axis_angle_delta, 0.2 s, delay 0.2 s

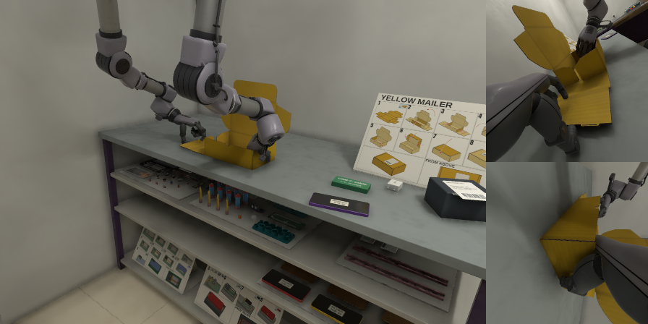R 403 -112 19, 70 -6 -71, 5 100 -3, 6, tips 13 36 123, 21 57 123, 5 57 124, -12 57 122, -30 57 109. L 396 237 12, 7 -36 -93, -43 83 -36, 33, tips 15 -13 111, 24 -80 112, 5 -43 74, -11 -40 67, -27 -38 59. Base. Camera -542 -696 406, 76 55 -34, 60 -80 3

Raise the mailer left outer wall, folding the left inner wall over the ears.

right position: -0.2 -0.1 -1.2; rotation: -0.04 -0.91 0.40 2.7; gripper: 0.0; thumb: 0.2 1.0 -0.3; index: 0.0 -0.1 0.0; middle: 0.0 -0.2 -0.1; ring: 0.0 -0.1 0.0; little: 0.0 -0.1 0.0
left position: -0.3 -0.4 1.7; rotation: -0.90 -0.44 0.02 11.0; gripper: 3.3; thumb: 0.2 -0.1 0.2; index: 0.0 0.0 0.0; middle: 0.0 0.0 0.0; ring: 0.0 0.0 0.0; little: 0.0 0.0 0.0
base: 0.0 0.0 0.0
